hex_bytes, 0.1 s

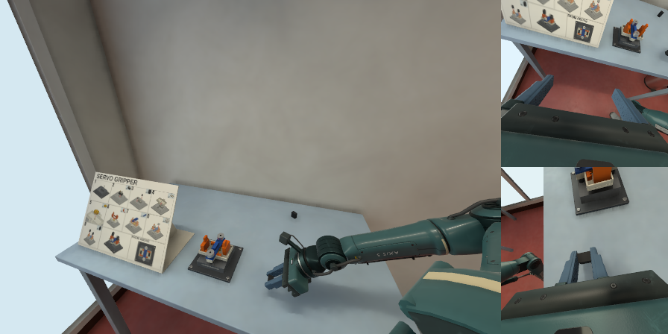R 60 504 331, -65 74 17, 26 0 97, 22. L -433 379 138, 21 69 70, 96 0 -29, 110. Base. Camera 1360, 0 39 92, 100 0 0

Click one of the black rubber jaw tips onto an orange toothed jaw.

85681B80F800800800FF4800800800800800800000800800800
